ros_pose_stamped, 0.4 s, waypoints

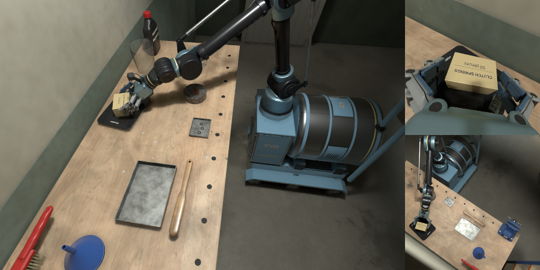R 1010 391 55, 78 28 -56, 33 -94 -1, 120. Camera 528 1043 735, 11 -60 -79, -99 -16 -2
pose: {position: {x: 1.0105, y: 0.3913, z: 0.0549}, orientation: {x: -0.870, y: -0.145, z: -0.464, w: 0.082}}
gripper: {position: 0.1199}

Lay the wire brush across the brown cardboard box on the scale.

pose: {position: {x: 1.0024, y: 0.3883, z: 0.0795}, orientation: {x: -0.870, y: -0.145, z: -0.465, w: 0.082}}
